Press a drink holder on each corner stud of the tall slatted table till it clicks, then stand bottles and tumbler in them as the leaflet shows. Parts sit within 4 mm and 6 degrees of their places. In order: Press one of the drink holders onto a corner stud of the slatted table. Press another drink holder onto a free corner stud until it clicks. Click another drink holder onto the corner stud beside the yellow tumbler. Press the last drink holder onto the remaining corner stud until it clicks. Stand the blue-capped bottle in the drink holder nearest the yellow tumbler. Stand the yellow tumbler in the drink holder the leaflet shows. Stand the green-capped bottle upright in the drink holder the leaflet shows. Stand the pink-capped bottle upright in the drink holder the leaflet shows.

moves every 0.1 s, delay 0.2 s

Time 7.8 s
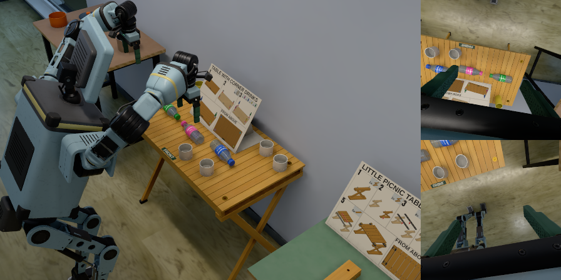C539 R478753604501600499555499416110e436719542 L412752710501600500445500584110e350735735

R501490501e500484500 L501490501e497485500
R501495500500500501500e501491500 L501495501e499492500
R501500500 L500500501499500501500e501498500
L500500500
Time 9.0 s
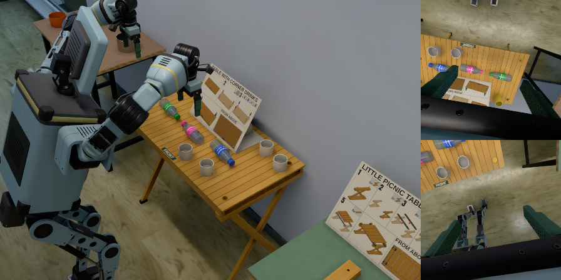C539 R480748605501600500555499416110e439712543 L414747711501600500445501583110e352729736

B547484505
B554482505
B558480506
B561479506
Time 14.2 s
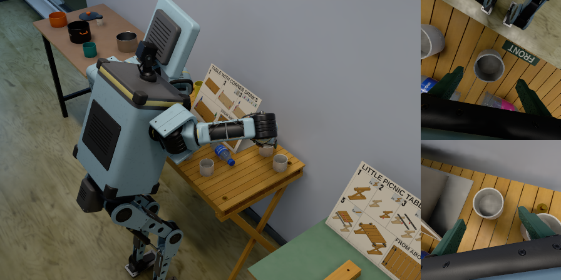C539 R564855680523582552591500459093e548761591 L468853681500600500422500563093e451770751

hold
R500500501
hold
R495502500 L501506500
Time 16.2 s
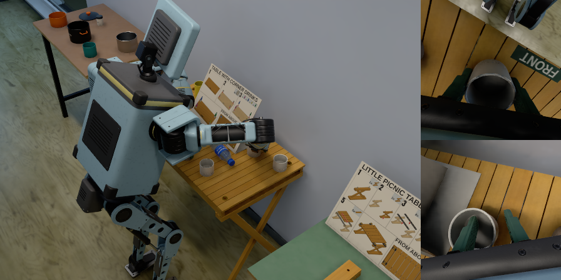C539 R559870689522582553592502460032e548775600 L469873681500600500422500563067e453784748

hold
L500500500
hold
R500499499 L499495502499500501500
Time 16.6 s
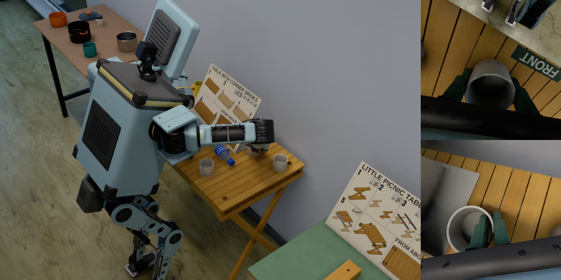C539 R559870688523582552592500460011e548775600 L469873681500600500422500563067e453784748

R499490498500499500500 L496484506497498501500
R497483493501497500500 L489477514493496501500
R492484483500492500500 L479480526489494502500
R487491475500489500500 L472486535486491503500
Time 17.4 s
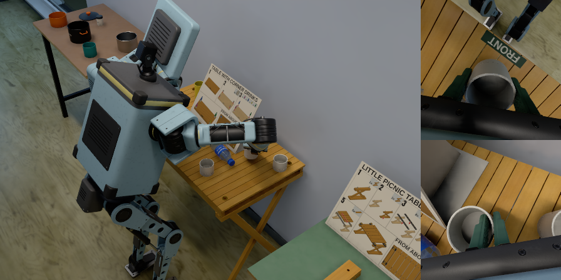C539 R553863676512582556598500479011e548766588 L454862700498597474412511547067e416776772

R486498471500487500500 L472495541489486502500e412505506
R485499471500487501500 L472496541490485502500
R485500472500487501500 L472497542492484501500
R486500471500487500500 L473498543494483501500
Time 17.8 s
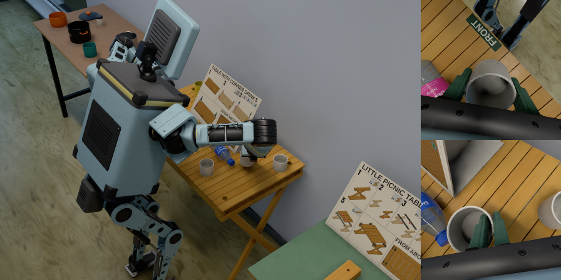C539 R547863663501582558600500498011e547760580 L442859718503590457405516525067e379777775

R486500471500487500500 L473499544496483502500
R486500470500487500500 L472500545499483502500
R486500470500487500500 L472501545504483503500
R485500471500487501500 L472501546508485504500
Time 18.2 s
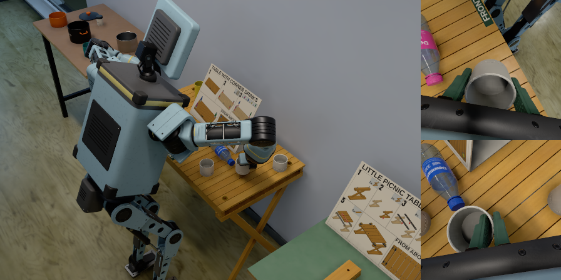C539 R541863650490582557598499518011e545754575 L429859737514587453401515499067e352778767

R485500471500487501500 L471502547511488505500
R486500470499487500500 L470504548514491506500
R486501470499487500500 L470506549516495507500e484502486
R486501471500488500500 L470507549516499508500e489503491
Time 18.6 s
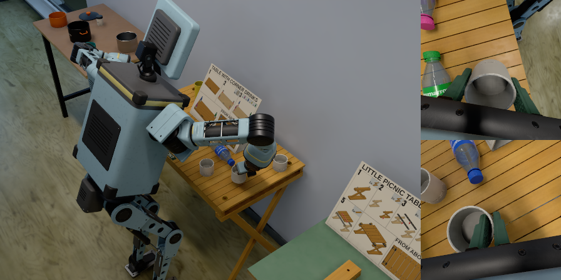C539 R534863636479582554593500537011e543750572 L417859758516594470402510482067e339777758

R486500471500488501500 L471507548516502508500e494502495
R487499473500488501500 L473508544515505508500
R489500477500490500500 L478509537512506507500
R492500483500493500500 L485507528509505505500
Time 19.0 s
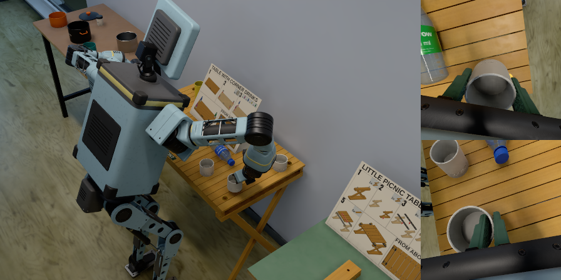C539 R529863624469582549585500553011e541747569 L404863778505600492401503485067e335778755

R496501491500496500500 L493504514
hold
R500500500 L500500500
hold
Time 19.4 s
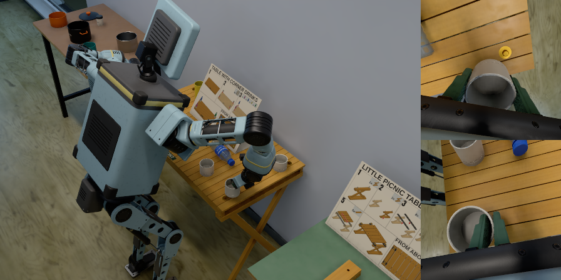C539 R526863619466582547581500559011e540746568 L399864785500600500401500489067e336778756

R503501502
R509506507500500501500
R513510510
R512514511
R509514508
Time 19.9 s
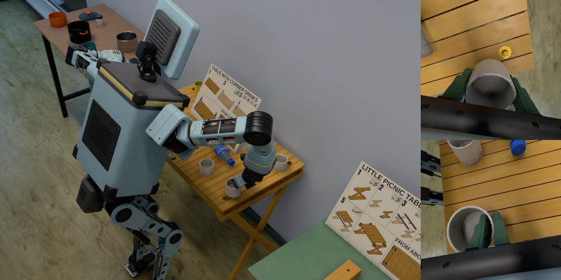C539 R529865621466581547581500559011e542748571 L399864785500600500401500489067e336778756

R504512504
R501508501500500500518
R500504499
hold
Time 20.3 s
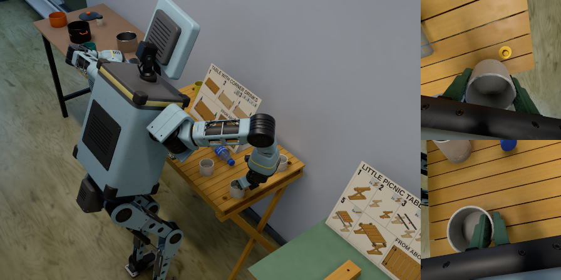C539 R532870624465581547581501559020e544754573 L399864785500600500401500489067e336778756

hold
R501497497
R505485493
R508472489
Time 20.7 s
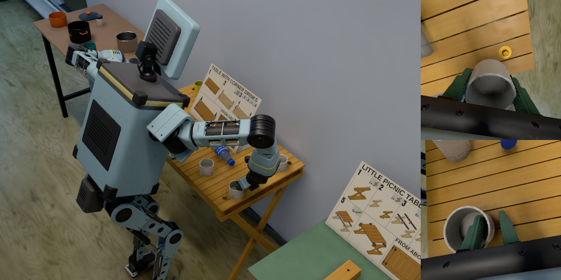C539 R532870624465581547581501559029e544753573 L399865785500600500401500489067e336778756

R510466487 L500500500
R507468484500500500540
R500477482500500500540
R493489482500500500540
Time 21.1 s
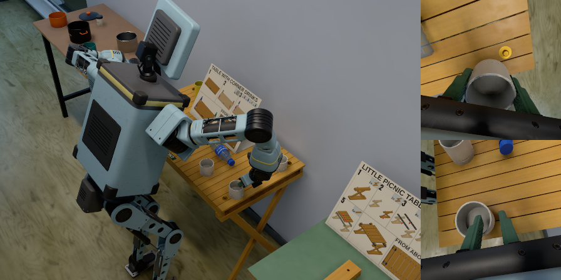C539 R536859619466582547581500559031e539740570 L399865785500600500401500489067e336778756

R490498486500500500540
R491502492
R495502497
hold
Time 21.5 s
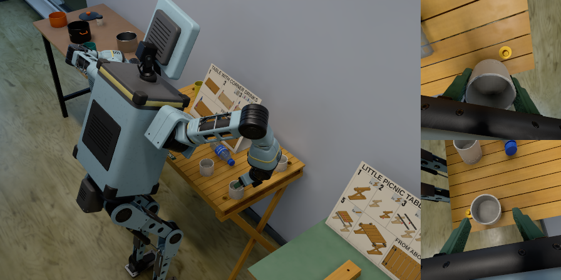C539 R532854612466582547581500559093e536737565 L400865785500600500401500489067e336778756

hold
hold
hold
R495513504
R489526509
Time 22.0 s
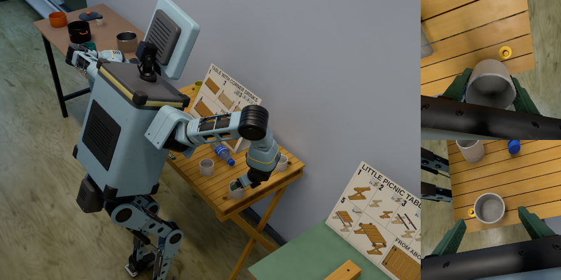C539 R532855612466582547581500559093e536738565 L400865785500600500401500489067e336778756

R487529512
R489526513
R491523512
R492518510
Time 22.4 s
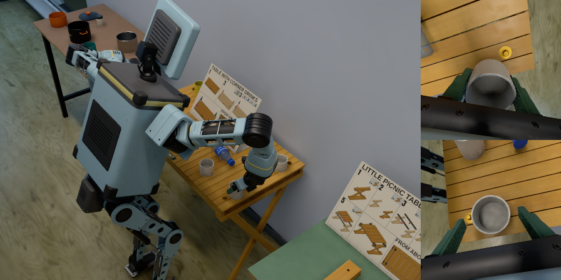C539 R527866617466582547581500559093e541749566 L400864785500600500401500489067e336778756

R495510506
hold
R500500500
R500500500500500500460
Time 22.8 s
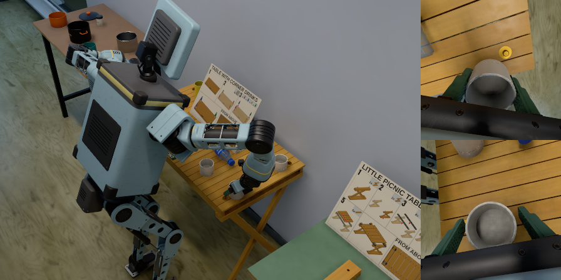C539 R525871620466582547581500559093e542754567 L400864785500600500401500489067e336778756

R500500500500500500460
R500500500500500500460
R500500500500500500460
R500500500500500500490
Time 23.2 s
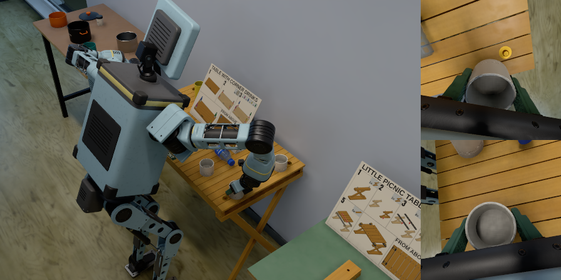C539 R525871620466582547581500559066e542754567 L400865785500600500401500489067e336778756

R500500500500500500490
R500499500500500500490
R500492500
R500483500
R503481500
R505484499
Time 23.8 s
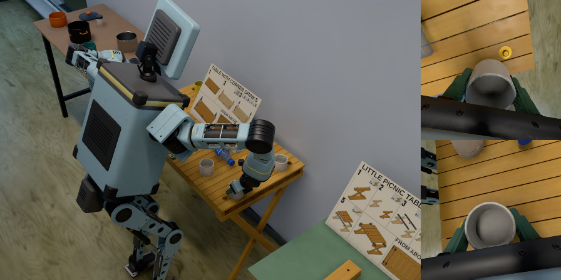C539 R525868620466582547581500559066e541751567 L400865785500600500401500489067e336778756

R504491499
hold
R500500500
hold
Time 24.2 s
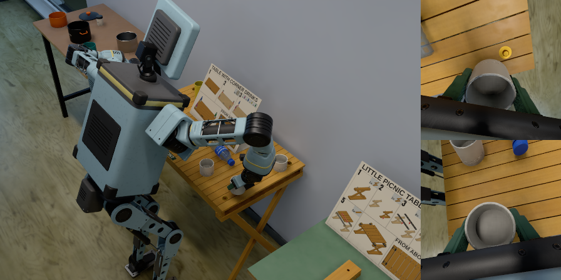C539 R527863619466582547581500559066e540746567 L400865785500600500401500489067e336778756

hold
hold
R482501493 L495501485501500500500
R464502486 L490503471
R463505486 L489506471e486501487
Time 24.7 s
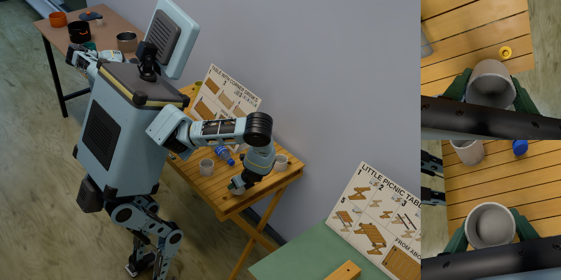C539 R521864617466582547581500559066e540747565 L398865781500600500401500489067e335777755

R474509490 L493509480
R487511495 L497511490
R497511499 L499511497
R500510500 L500510500
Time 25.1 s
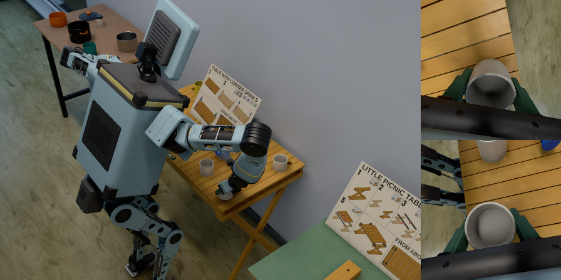C539 R512867614466582547581500559066e538752558 L395869774500600501401500489067e331778751

R500508499 L500508500
R499506500 L500505500
hold
hold
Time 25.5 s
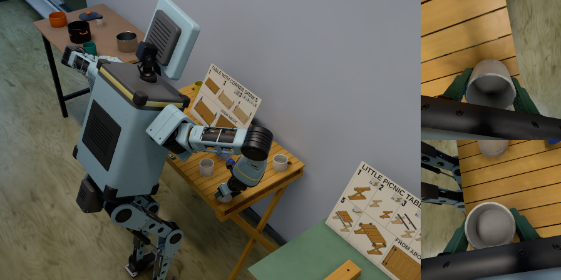C539 R512870614466582547581499559066e539755558 L395871774500600501401500489067e332778753

hold
R499506500 L500507500
R499510500 L500511500
R499512500 L500513500
R499510500 L500512500
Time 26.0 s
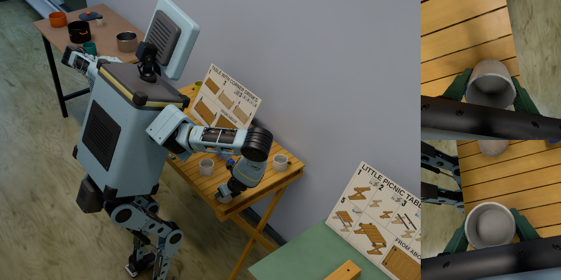C539 R512871614466582547581499559066e539756558 L395872774500600501401500489067e333778753

R499505500 L500505499
R499499500 L500500499
R499498500 L500499499
hold
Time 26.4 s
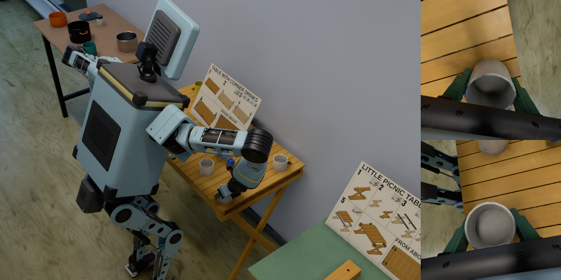C539 R512871614466581547581500559066e539756557 L395873774500600501401500489067e333778753

hold
R499499500
R499499500500500501527 L501500500499500500527
hold
R499500500
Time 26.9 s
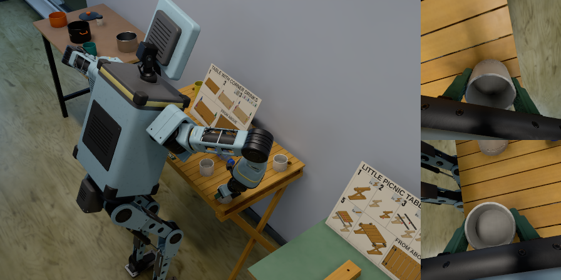C539 R512871614466582547581500559066e539756557 L395873774500600501401500489067e333777753

hold
hold
hold
hold
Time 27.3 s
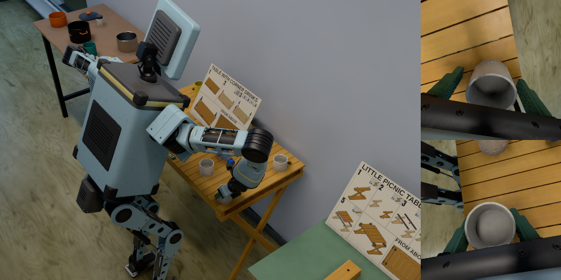C539 R512871614466581547581500559072e539756558 L396873774500600500401500489094e333777753

hold
R501498499 L500498500
R506487493501500499500 L500490500
R511475487502501497500 L500481499
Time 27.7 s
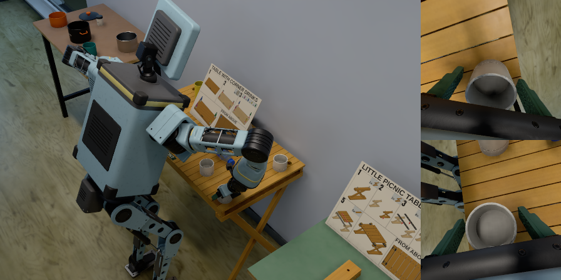C539 R512871614466581547581500559093e539756558 L396873774500600500401500489094e333777753

R511474487505501493500 L503476498502500501500
R509478490509501490500e475485466 L508476496503500502500
R507481492511501489500 L514479493502499501500
R506481493511500490500 L519483490501498499500
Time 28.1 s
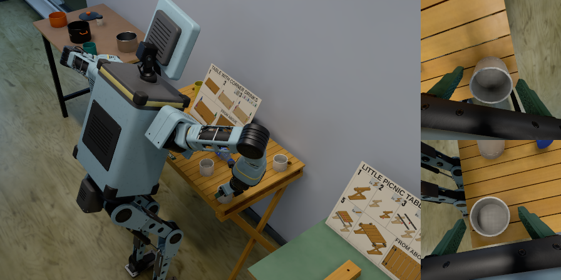C539 R517861608474580554581488557093e531746548 L397863773499600503401499489094e331776751

R505481493512499491500 L523487488501498498500
R504478492513496491500 L528489486500498496500
R504476491514494491500 L531491483498497495500
R505475490514491493500 L532492481497497496500
